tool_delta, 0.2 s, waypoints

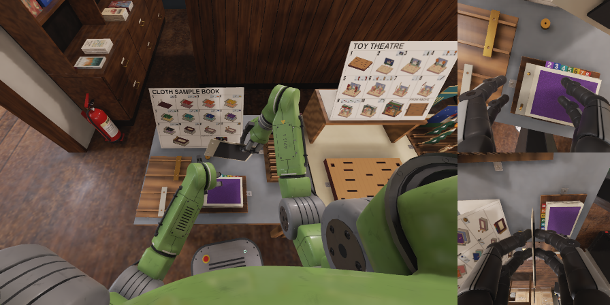R 68 625 389, -34 94 0, 1 0 -100, 0, tips 19 -8 146, 18 8 146, -18 8 146, -18 -8 146. L -98 744 287, -8 95 30, 98 2 20, 89, tips 18 52 147, 18 -53 147, -18 -52 147, -18 52 147. Base. Head -10 60. Camera 1651, 0 87 50, 100 0 0

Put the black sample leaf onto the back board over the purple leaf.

R498500501500499500500t500512494i500483492m500482491r500519491 L512516488497526482531t501517499i500482499m500482499r500518499 B500500500
